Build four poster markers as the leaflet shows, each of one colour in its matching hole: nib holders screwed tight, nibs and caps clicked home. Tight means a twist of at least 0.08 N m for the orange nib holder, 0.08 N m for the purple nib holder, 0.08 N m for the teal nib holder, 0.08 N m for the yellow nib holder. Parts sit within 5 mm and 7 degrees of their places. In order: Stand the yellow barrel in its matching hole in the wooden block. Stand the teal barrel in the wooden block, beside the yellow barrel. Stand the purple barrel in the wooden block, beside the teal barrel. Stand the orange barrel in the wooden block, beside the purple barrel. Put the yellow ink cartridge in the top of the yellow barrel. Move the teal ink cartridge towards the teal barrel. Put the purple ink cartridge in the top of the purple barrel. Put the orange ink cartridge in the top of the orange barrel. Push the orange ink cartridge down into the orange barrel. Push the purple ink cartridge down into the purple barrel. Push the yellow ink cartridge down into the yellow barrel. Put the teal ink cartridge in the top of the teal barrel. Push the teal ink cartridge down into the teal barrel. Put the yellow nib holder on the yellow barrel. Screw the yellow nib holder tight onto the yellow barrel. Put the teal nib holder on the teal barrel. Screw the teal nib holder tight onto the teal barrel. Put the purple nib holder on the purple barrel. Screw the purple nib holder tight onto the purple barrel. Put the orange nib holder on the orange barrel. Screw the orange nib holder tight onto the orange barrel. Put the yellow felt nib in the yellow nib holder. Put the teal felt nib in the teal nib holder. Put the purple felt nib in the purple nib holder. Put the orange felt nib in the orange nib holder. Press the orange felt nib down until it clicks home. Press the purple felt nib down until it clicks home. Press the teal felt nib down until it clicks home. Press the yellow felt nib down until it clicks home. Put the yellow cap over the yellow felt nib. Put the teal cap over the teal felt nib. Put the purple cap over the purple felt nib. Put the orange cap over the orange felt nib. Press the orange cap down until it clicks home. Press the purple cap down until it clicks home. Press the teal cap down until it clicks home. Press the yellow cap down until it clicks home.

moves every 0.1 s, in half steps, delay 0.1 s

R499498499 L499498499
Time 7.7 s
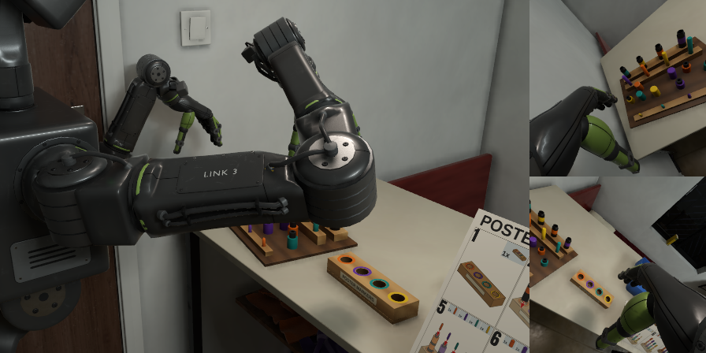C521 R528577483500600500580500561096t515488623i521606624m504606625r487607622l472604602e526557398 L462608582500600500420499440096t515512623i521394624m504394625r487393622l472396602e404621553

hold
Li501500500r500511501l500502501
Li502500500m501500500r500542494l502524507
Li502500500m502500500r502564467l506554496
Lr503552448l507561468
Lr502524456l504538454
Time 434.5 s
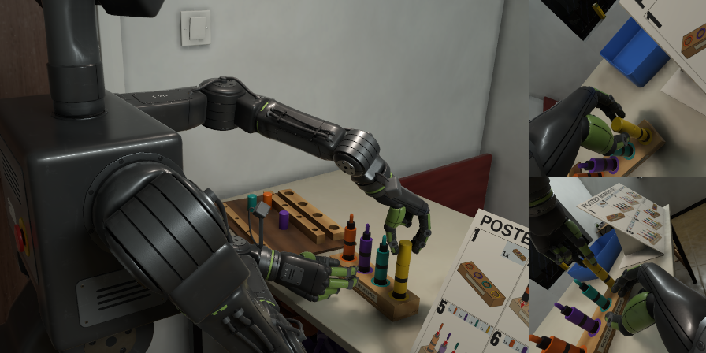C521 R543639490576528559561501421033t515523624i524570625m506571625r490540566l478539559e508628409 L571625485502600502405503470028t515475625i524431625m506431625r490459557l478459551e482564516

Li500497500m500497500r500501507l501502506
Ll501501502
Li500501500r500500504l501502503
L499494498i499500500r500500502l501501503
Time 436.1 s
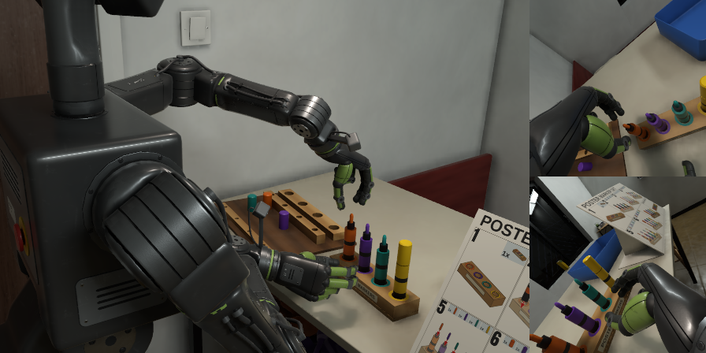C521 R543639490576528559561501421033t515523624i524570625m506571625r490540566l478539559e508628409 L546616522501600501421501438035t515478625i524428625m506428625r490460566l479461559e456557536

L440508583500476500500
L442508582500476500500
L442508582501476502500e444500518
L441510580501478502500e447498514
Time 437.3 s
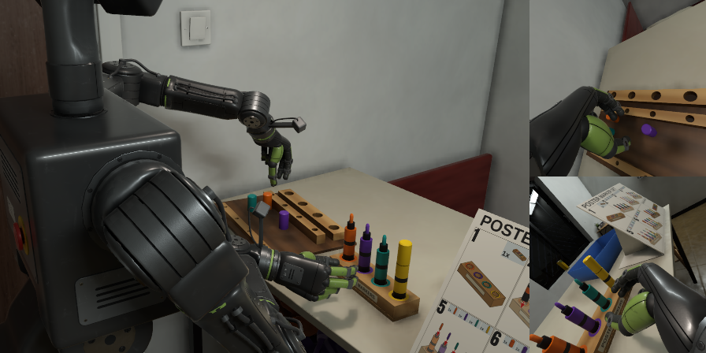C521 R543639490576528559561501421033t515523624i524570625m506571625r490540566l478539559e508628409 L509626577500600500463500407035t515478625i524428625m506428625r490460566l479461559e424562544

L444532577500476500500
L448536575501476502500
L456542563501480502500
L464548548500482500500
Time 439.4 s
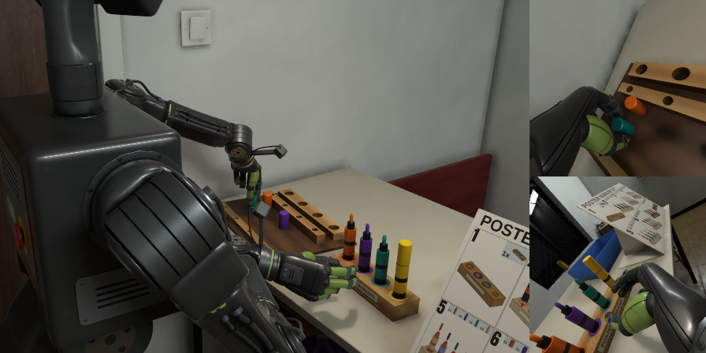C521 R543639490576528559561501421033t515523624i524570625m506571625r490540566l478539559e508628409 L495650597500600500486500401023t515472625i523434625m506434625r490460566l479461559e426571544

Li500505500m500505500
Lt500499499i500501499m500501499
Lt500492497i499503499m500503498r500500499l500499499
Lt501485495i499505498m500506497r500500497l501499498
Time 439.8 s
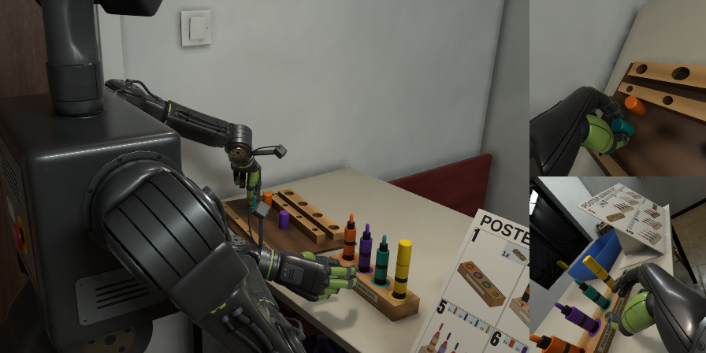C521 R543639490576528559561501421033t515523624i524570625m506571625r490540566l478539559e508628409 L495650597500600500486500401019t515471624i524436625m506436625r490460566l479461559e426571544

L501492497t501482495i499508498m500508497l501499497
L502476495500502500500t501484495r500500497
L505454491498506501500r500500497l500500498
L516436476497512499500l500500498
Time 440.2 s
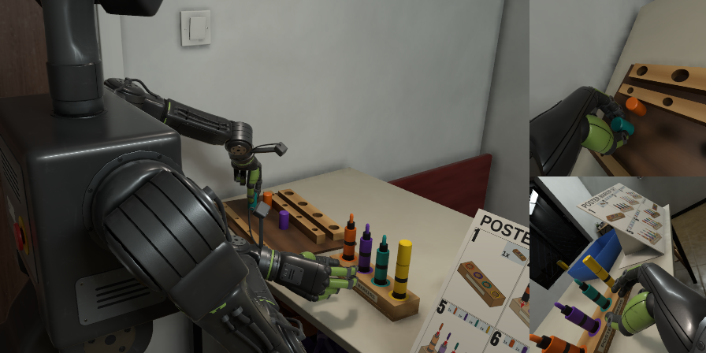C521 R543639490576528559561501421033t515523624i524570625m506571625r490540566l478539559e508628409 L496646596499600499484499401017t516469624i524437625m506437625r490460562l479460556e425570544

L529424457497516499500r500500497l500500498
L541426438496520500500
L549434428496520500500r500499497l500499498e507472501
L555444421496520500500e518476501
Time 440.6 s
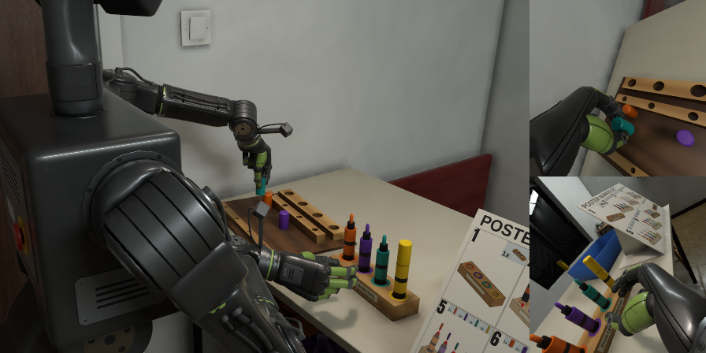C521 R543638490576527559561501421033t515523624i524570625m506571625r490540566l478539559e508628409 L504631585500600497471497404017t516468624i524437625m506436625r490459559l479460554e424564544

L557452416496522500500e523482498
L557458416496522500500r500499498l500499498e530484498
L559460415495520498500
L560464412495520498500
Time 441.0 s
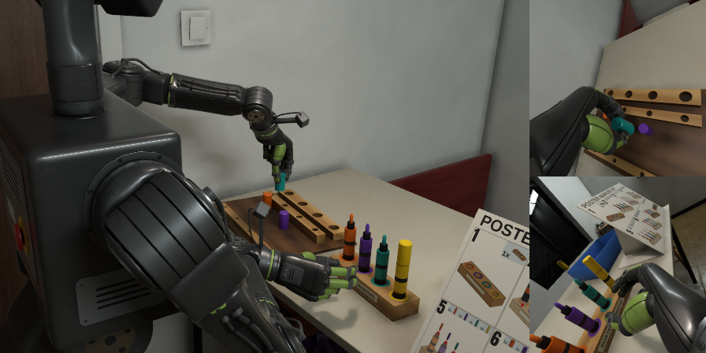C521 R543639490576528559561501421033t515523624i524570625m506571625r490540566l478539559e508628409 L517622567500600493456494410017t516468624i524437625m506436625r490458557l478459551e429560544

L560468413496522500500r500499499
L562472412496522500500
L562474412495520498500e550486489
L562476412495520498500e557486486
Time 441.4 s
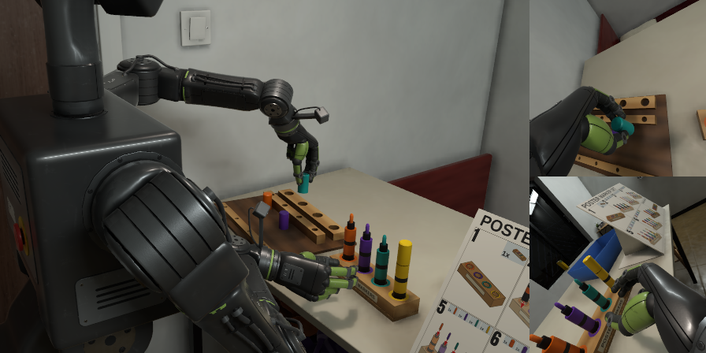C521 R543639490576528559561501421033t515523624i524570625m506571625r490540566l478539559e508628409 L530616548499599490442491419017t516468624i524437625m506436625r490457556l478459551e440558542

L561476410496520500500e560490482
L561480410496520500500e563494479
L561482410495520498500e559494476
L561482410495522498500e564496472
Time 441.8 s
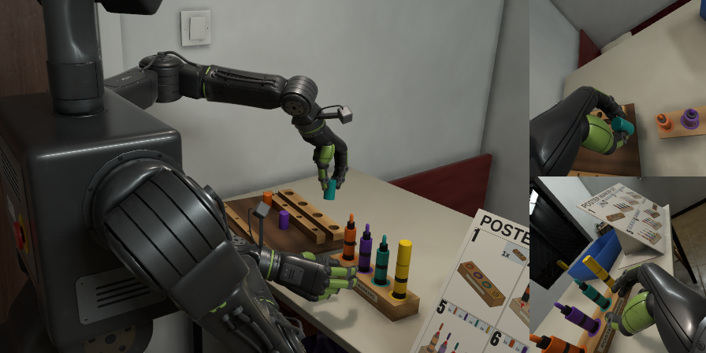C521 R543639490576528559561501421033t515523624i524570625m506571625r490540566l478539559e508628409 L543612529498599487431489429017t516468624i524437625m506436625r490457556l478459551e453556538

L561486410496522500500e564498467
L563488409497520497500e563498464
L563494411497520497500e564506461
Re498494501 L559498415495520498500e560508458
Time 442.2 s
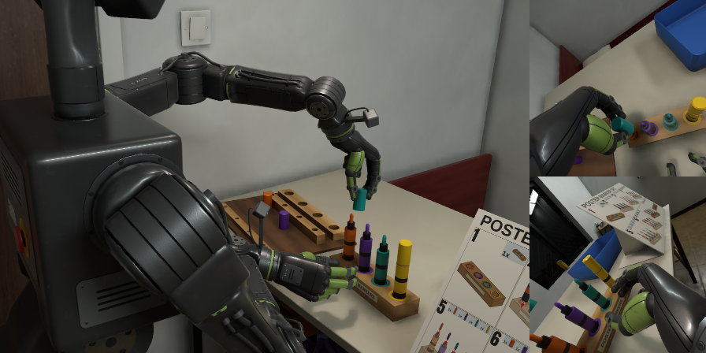C521 R543639490576528559561501421033t515523624i524570625m506571625r490540566l478539559e508628409 L557610510496599484420487441017t516468624i524437625m506436625r490457556l478459551e467556530

L550506425495516498500
L530522450497512499500
L517518473
L505516491500502500500
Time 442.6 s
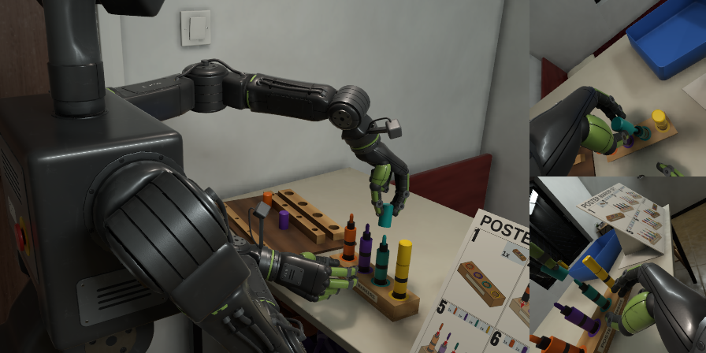C521 R543639490576528559561501421033t515523624i524570625m506571625r490540566l478539559e508628409 L565614499495598482415486449017t516468624i524437625m506436625r490457556l478459551e475559524

hold
Lt501486496i498509497
hold
L498498496
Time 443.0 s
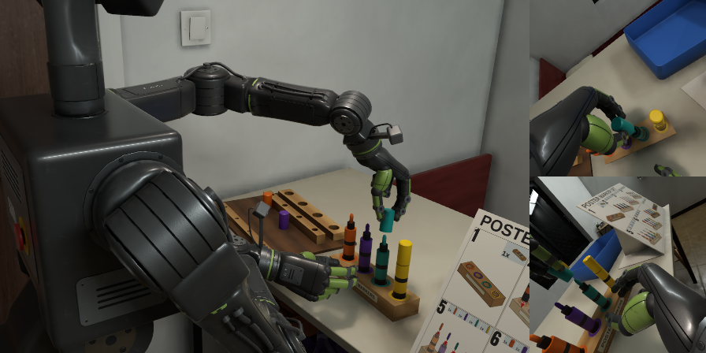C521 R543639490576528559561501421033t515523624i524570625m506571625r490540566l478539559e508628409 L565614499495598482415486449017t516469624i523437625m506437625r490457556l478459551e475559524

L498506496501500497500
L497514497
L497518497503500497500
L497516497
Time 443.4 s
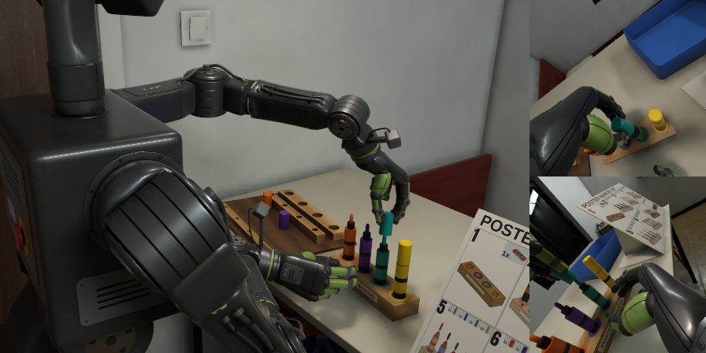C521 R543639490576528559561501421033t515523624i524570625m506571625r490540566l478539559e508628409 L565617499497598483415488449017t516469624i523437625m506437625r490457556l478459551e474561524

L497516497
L499516498
L499512498
L498506496
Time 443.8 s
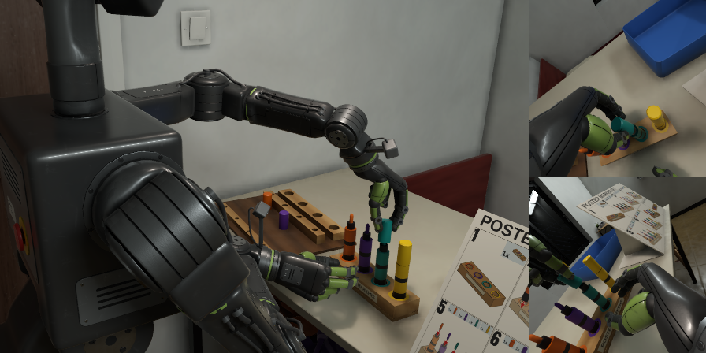C521 R543639490576528559561501421033t515523624i524570625m506571625r490540566l478539559e508628409 L565621499497599483415489449017t516469624i523437625m506437625r490457556l478459551e474563525

L498502495
L499500492502500499500
L498500490508500499500
L498502490516500497500
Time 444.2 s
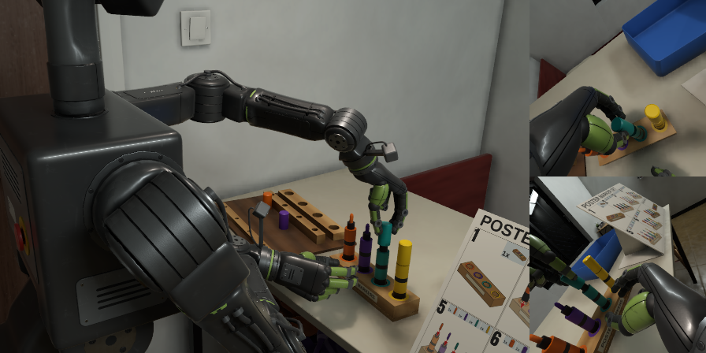C521 R543639490576528559561501421033t515523624i524570625m506571625r490540566l478539559e508628409 L564622498498599485415490448017t516469624i523437625m506437625r490457556l478459551e474563524

L497502488522500495500e514484487
L499502487524500494500e512488488
L499502492516500497500e509498492
Re500496500 L498502496506500499500e505500496
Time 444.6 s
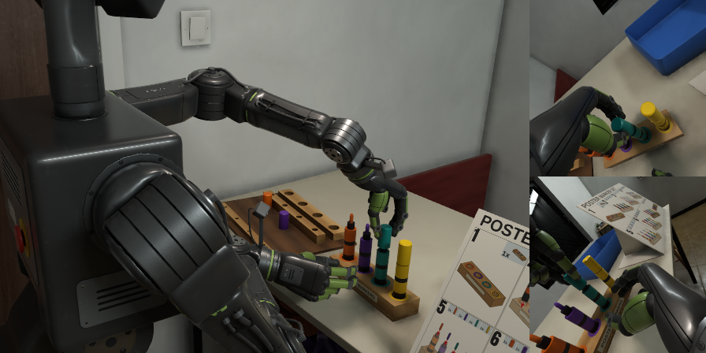C521 R543638490576527559561501421033t515523624i524570625m506571625r490540566l478539559e508627409 L564623497501600500415501448017t516469624i523437625m506437625r490457556l478459551e477561522

L499504498
hold
hold
hold
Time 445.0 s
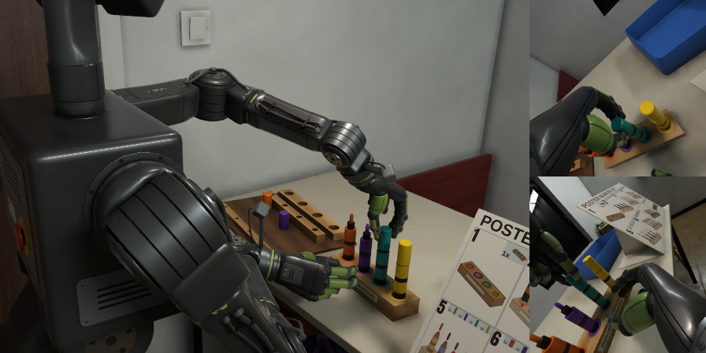C521 R543638490576527559561501421033t515523624i524570625m506571625r490540566l478539559e508628409 L564623497501600500415501448017t516469624i523437625m506437625r490457556l478459551e477561522

L499502498
L499506498501500497500t501488497i499506498m500506498
L499506498t500496499i500502499m500502499
Lt500501500i500499500m500499500
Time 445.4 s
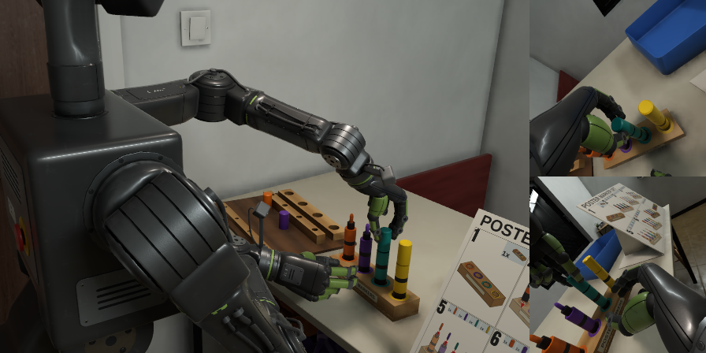C521 R543639490576528559561501421033t515523624i524570625m506571625r490540566l478539559e508628409 L564625497502600501415502448018t516470624i523437625m506437625r490457556l478459551e477562522

Lt500503500i500497500m500497500
Lt500505500i500495500m500495500
Lt500507500i500492500m500492500r500500503l500500503
Li500495500m500494500r500501504l500501503
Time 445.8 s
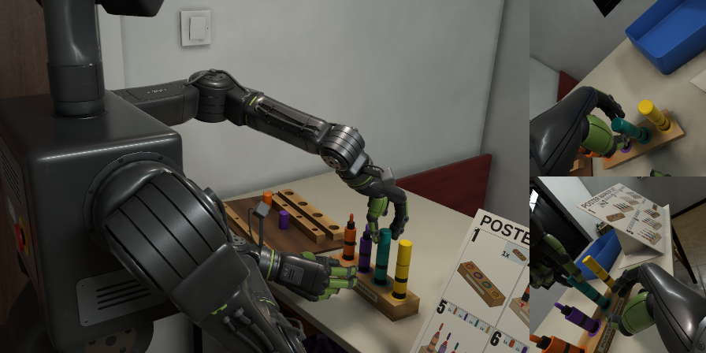C521 R543639490576528559561501421033t515523624i524570625m506571625r490540566l478539559e508628409 L564625497502600501415502448028t515475624i524431625m506431625r490457557l478459551e477562522

Lm500497500r500502507l501502506
L498494496i500499500l500501504
L498476496r499499503
L496458502500498500500r500500502l500500502
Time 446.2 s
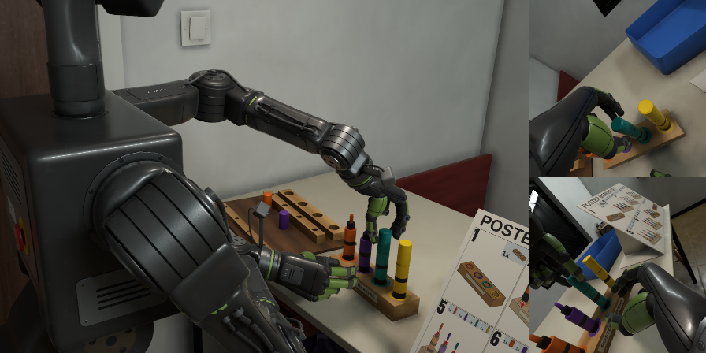C521 R543639490576528559561501421033t515523624i524570625m506571625r490540566l478539559e508628409 L564623497502600501415502448035t515478624i524428625m506428625r490459563l478460557e476561522

L483454525500486500500r500500502
L465460550501474502500r500501502
L452474569500466500500l501500501e465480529
L447490578500464500500e461488530
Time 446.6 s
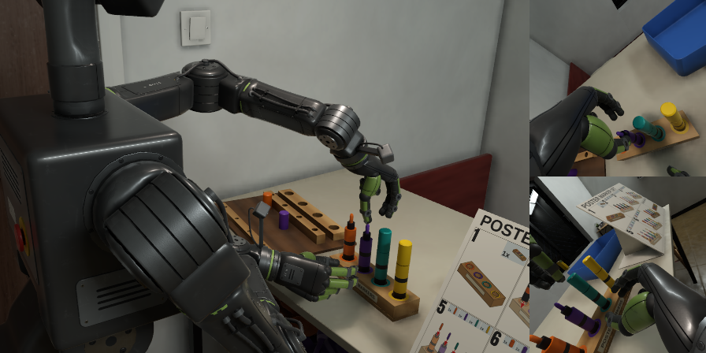C521 R543638490576527559561501421033t515523624i524570625m506571625r490540566l478539559e508628409 L558615507502600501424502435035t515478624i524428625m506428625r490459565l478460559e471556527

L445500583498462501500r500500501e457500532
L445506583499462503500l500501501e458504529
L446510581501462502500e462500523
L448512580501462502500
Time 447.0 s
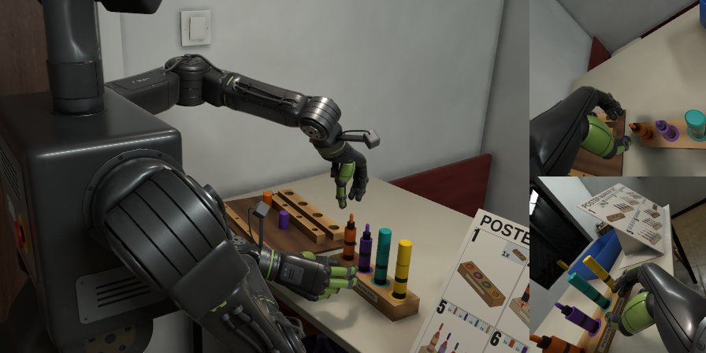C521 R543639490576527559561501421033t515523624i524570625m506571625r490540566l478539559e508628409 L546617525501600501446501416035t515478624i524428625m506428625r490460566l479461560e462556533

L447512578500462500500
L446512581500462500500
L446520581500462500500
L448524580500462500500e469508514
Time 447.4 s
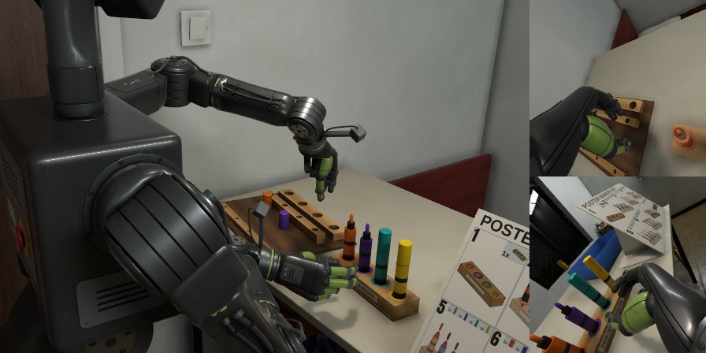C521 R543638490576527559561501421033t515523624i524570625m506571625r490540566l478539559e508628409 L534620543501600501472501404035t515478624i524428625m506428625r490460566l478461560e453559538

Re498496501 L449526577501464502500
L450528575501464502500
L452534574500462500500
L453546571498462501500
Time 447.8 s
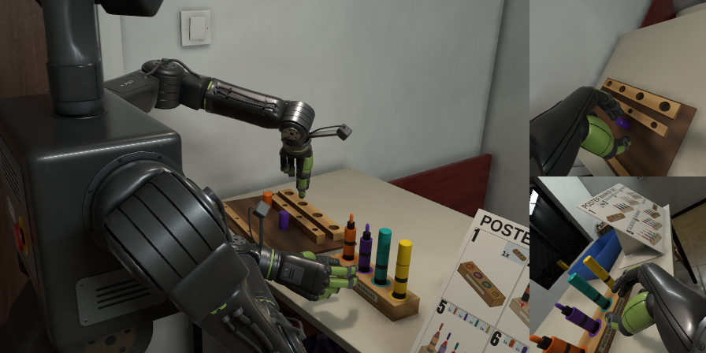C521 R543639490576528559561501421033t515523624i524570625m506571625r490540566l478539559e508628409 L524627560500600500499500400035t515478624i524428625m506428625r490460566l478461560e449561540

L459552562500464500500
L468558547500468500500
L483552525500476500500
L492540508501486502500
